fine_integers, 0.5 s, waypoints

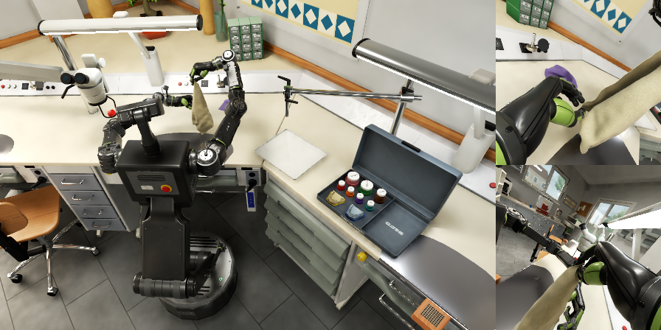R 523 -77 330, -27 54 -80, -13 80 58, 0, tips 13 59 117, 23 51 123, 4 42 118, -10 43 56, -22 42 51. L 561 -57 145, -42 -81 -42, -89 46 0, 9, tips 16 -38 123, 24 -61 124, 6 -61 124, -10 -40 65, -21 -39 59. Base. Camera -938 -536 1235, 69 10 -71, 8 -99 -6
52309,-7693,33048,3010,-27719,-8714,0,1324,5909,11690,2293,5109,12330,435,4169,11841,-967,4281,5590,-2187,4184,5119,56122,-5707,14450,10835,-17659,6882,850,1553,-3755,12263,2357,-6067,12435,599,-6144,12410,-1007,-4010,6543,-2139,-3942,5890,0,0,0

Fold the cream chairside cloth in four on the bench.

52317,-7695,33035,3012,-27717,-8700,0,1894,7292,10815,1974,3907,11721,503,4009,11718,-976,4303,5575,-2127,4096,5185,56359,-6414,14311,10844,-17654,6880,1496,1469,-3163,12442,2341,-6165,12508,598,-6217,12484,-997,-4031,6573,-2142,-3944,5969,-18,2,0
